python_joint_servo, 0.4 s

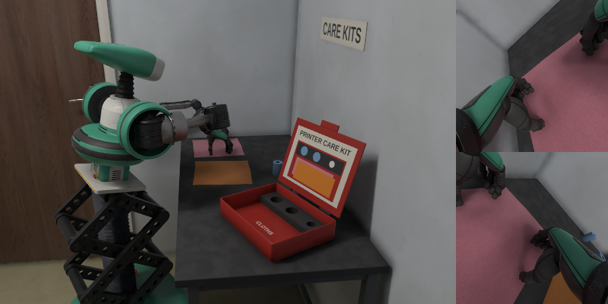R joints 103 -1 -107 77 -124 77 -80, 566 105 15, 1 0 -100, 98 -21 1, 70, tips 15 4 124, 21 89 125, 4 89 125, -12 90 122, -27 92 108. L joints 71 49 -59 77 74 -54 -8, 660 265 15, 1 0 -100, -88 47 -1, 67, tips 15 -5 124, 21 -86 125, 4 -89 126, -12 -87 122, -29 -90 109. Torso joints 176. Base. Camera -413 -1364 716, 53 76 -37, 82 -58 0
right.servo_j([1.790, -0.017, -1.869, 1.344, -2.173, 1.338, -1.394])
right.gripper.move(0.070)
right.move_thumb(0.015, 0.004, 0.124)
right.move_index(0.021, 0.089, 0.125)
right.move_middle(0.004, 0.089, 0.125)
right.move_ring(-0.012, 0.090, 0.122)
right.move_little(-0.027, 0.092, 0.108)
left.servo_j([1.236, 0.855, -1.024, 1.336, 1.290, -0.944, -0.141])
left.gripper.move(0.067)
left.move_thumb(0.015, -0.005, 0.124)
left.move_index(0.021, -0.086, 0.125)
left.move_middle(0.004, -0.089, 0.126)
left.move_ring(-0.012, -0.087, 0.122)
left.move_little(-0.029, -0.090, 0.109)
torso.move(0.176)
base.move(0.000, 0.000, 0.000)

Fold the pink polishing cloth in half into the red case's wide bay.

right.servo_j([1.783, -0.020, -1.872, 1.333, -2.172, 1.329, -1.400])
right.gripper.move(0.067)
right.move_thumb(0.015, 0.006, 0.124)
right.move_middle(0.005, 0.088, 0.126)
left.servo_j([1.234, 0.845, -1.027, 1.319, 1.294, -0.942, -0.152])
left.gripper.move(0.016)
left.move_thumb(0.019, -0.040, 0.123)
left.move_index(0.023, -0.066, 0.124)
left.move_middle(0.003, -0.070, 0.123)
left.move_ring(-0.014, -0.066, 0.119)
left.move_little(-0.030, -0.067, 0.112)
